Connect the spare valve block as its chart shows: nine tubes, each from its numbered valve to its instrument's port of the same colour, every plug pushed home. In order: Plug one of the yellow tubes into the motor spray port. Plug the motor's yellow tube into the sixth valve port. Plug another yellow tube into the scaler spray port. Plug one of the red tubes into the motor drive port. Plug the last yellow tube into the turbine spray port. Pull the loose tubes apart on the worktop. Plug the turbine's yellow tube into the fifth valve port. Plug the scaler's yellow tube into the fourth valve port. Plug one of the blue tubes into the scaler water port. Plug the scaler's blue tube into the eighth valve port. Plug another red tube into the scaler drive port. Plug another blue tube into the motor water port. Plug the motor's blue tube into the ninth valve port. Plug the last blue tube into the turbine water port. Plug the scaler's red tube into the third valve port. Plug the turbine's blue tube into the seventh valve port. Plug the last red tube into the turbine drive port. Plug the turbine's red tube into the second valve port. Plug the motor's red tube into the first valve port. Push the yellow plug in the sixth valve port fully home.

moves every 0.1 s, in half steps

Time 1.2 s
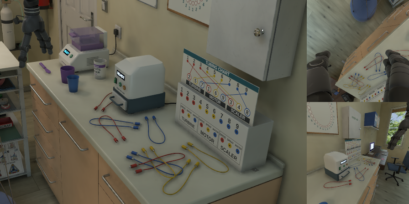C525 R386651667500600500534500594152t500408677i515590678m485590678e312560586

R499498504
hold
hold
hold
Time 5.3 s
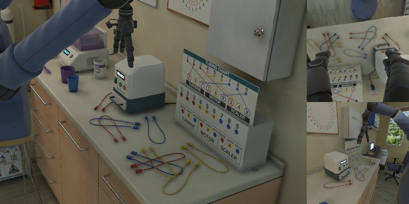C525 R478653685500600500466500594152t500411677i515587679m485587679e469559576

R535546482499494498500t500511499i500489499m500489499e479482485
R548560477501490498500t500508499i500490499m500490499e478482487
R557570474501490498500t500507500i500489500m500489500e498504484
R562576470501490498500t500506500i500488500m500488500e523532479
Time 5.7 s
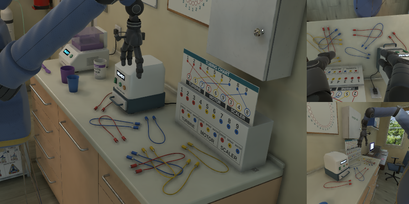C525 R489665680500600500460500592125t500425677i515572678m485572678e466557574

R564578470503490497500t500506500i500488500m500488500e545558473
R562580470503488495500t500507500i500488500m500488500e546564473
R562578470501488496500t500508500i500488500m500488500
R561576473501490496500t500508500i500488500m500488500
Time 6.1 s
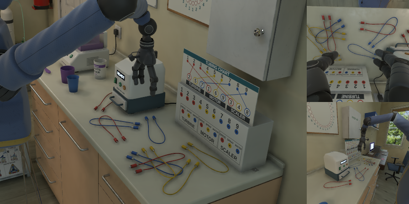C525 R504683673501600501453500588102t500433677i515557678m485557678e475568570

R560576471501490496500t500509500i500488498m500488498
R560578471501490496500t500509500i500488492m500488492e529550484
R562578470501490496500t500510500i500488487m500488487e536566480
R562576470501490496500t500510500i500488485m500488485e542582472
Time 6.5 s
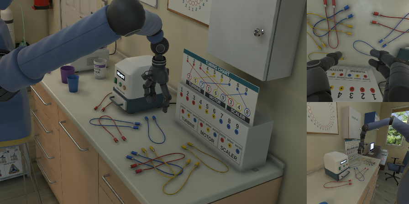C525 R518701667503600502446500584074t500444677i515541671m485541671e482580567

R564580468501490498500t500510498i500489490m500489490e535574476
R564580470503488497500t500512490i500489495m500489495e528566482
R563576472503488495500t500512485i500490498m500490498e531582477
R562576470501490496500t500511485i500494499m500494499e532584479
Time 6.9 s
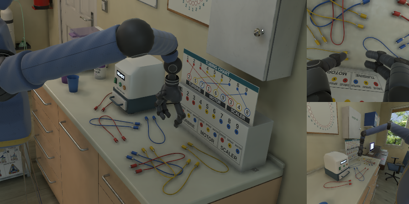C525 R533719660503600503439499579046t500459668i515527661m485527661e489596563

R560574471501490496500t500510491i500495500m500495500e523566487
R553566475501490496500t500508496e520562488
R542554480501492496500t500507499i500498500m500498500e516554489
R529534486t500505500e512542491
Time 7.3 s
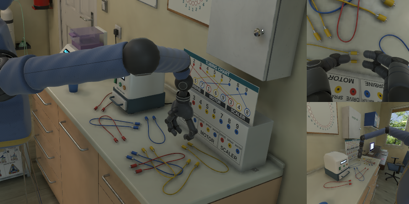C525 R545734655504600504433500575030t500470659i515523660m485523660e494608561

R516518491501498498500t500506500e508534492
R505508496t500504499i500498499m500498499e505522495
Rt500503500i500500499m500500499e504514499
R499496502i500501500m500501500
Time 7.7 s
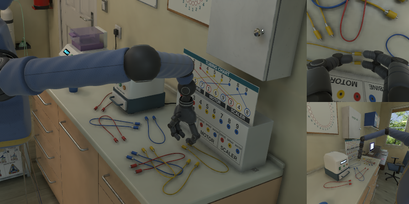C525 R547736653505600505433500574024t500475658i515522660m485522660e494612559

Ri500501500m500501500
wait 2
R496498501
hold
R495494504
hold
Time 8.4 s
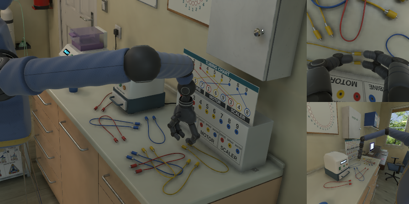C525 R547737653505600505433500574024t500476659i515523660m485523660e494612559

hold
hold
R507500502
R518504505500502500500
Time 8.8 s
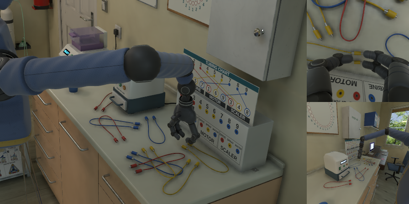C525 R548737654505600505433500574024t500476659i515523660m485523660e495612560

R533510507
R544514511499504498500
R546516510
R539518508499504498500
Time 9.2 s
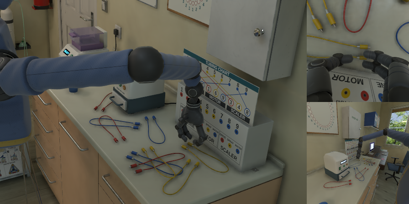C525 R557740655505600505434500575024t500476659i515523660m485523660e497615565

R524518504e511512524
R509516502e506508515
R499514502e506514507
R496512501
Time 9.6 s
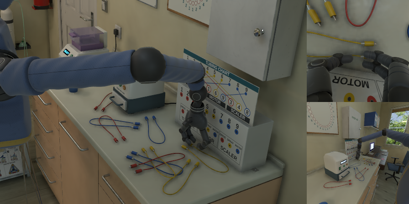C525 R561745656505600504435500576024t500476659i515523660m485523660e499617568

R494508500
R491502496
R483498490
R477496484
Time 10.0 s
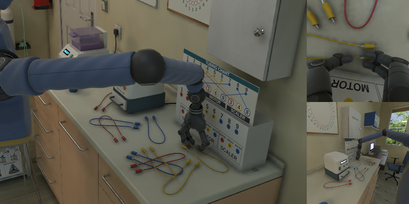C525 R559746655506600504435500576024t500476659i515523660m485523660e498618566

R476496482
R477496484501500498500
R480496489508500492500
R485496492514500484500
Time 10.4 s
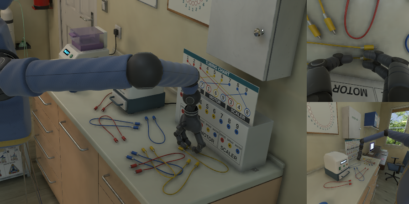C525 R555746651509599507435500576024t500476659i515523660m485523660e496618558

R490494494517500479500
R493492496520500476500
R491494496521500478500e466526420
R488494495518500481500
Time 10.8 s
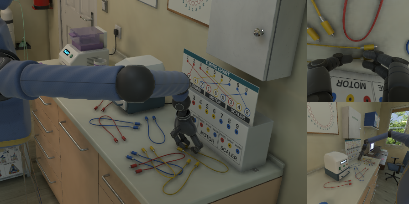C525 R554745650525595520436501576024t500476659i515522660m485523660e489622542

R488492495511500487500
R488488493
R493480496501500502500
R496474501497498505500
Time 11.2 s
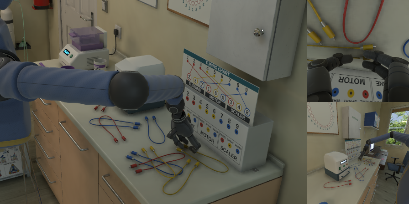C525 R552743649529592524436500576024t500476659i515522660m485523660e486624535

R499478502495500505500
R499484504495500505500
R499490502
hold
